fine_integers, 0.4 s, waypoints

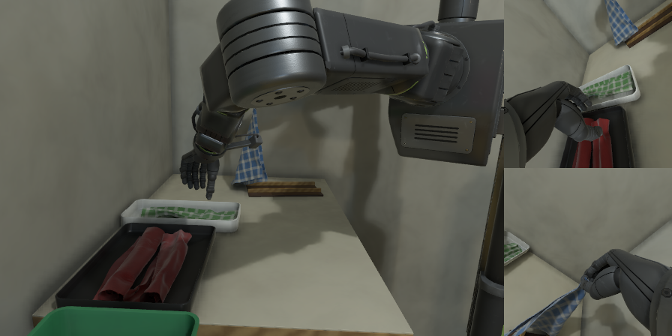R 598 -154 294, 31 14 -94, 86 38 34, 0, tips 14 39 102, 17 47 105, 3 47 105, -11 43 102, -24 45 92. L 462 250 142, 12 -7 -99, -86 50 -14, 39, tips 13 -14 105, 18 -66 105, 4 -65 105, -10 -66 102, -23 -68 92. Base. Camera -30 826 373, 53 -82 -24, -84 -55 2
59848,-15424,29418,15912,24513,4347,0,1446,3857,10160,1723,4699,10468,312,4747,10488,-1085,4288,10201,-2363,4476,9215,46191,25050,14234,-15295,26594,-1872,3928,1287,-1363,10465,1760,-6552,10522,357,-6549,10539,-1037,-6612,10224,-2328,-6780,9210,0,0,0

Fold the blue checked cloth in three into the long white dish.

59024,-15514,30002,15799,24600,4366,0,1529,5053,9564,1677,3721,10074,319,4276,10298,-1087,4319,10200,-2356,4473,9216,46252,25103,14182,-15296,26592,-1875,3952,1299,-1338,10467,1759,-6589,10572,355,-6543,10543,-1041,-6682,10221,-2328,-6837,9204,-7,-22,0
